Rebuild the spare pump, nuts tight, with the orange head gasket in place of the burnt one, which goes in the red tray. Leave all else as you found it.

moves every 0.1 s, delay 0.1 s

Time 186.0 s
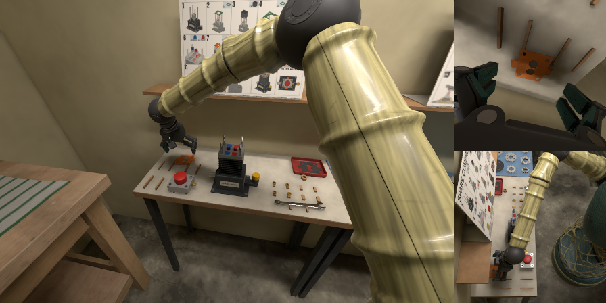C534 R450610412508593536401504514112e534499333

R503515506
R503521509
R503521511501500501500e499513510
R503520511
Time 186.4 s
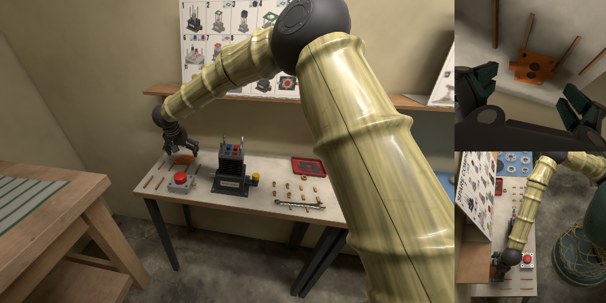C534 R451618415508593537401503513112e533504336

R503518509
R501514505
R500510502
R500505500
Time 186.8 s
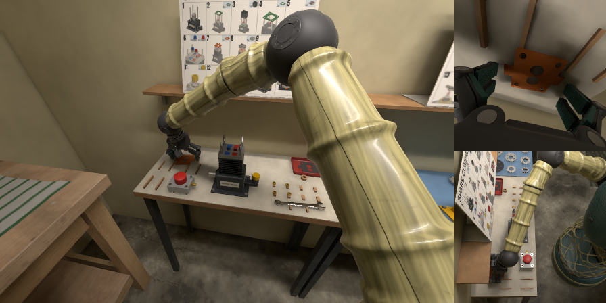C534 R452624418508593537401503514112e532507339

hold
hold
R500500500
R500500500500500499482
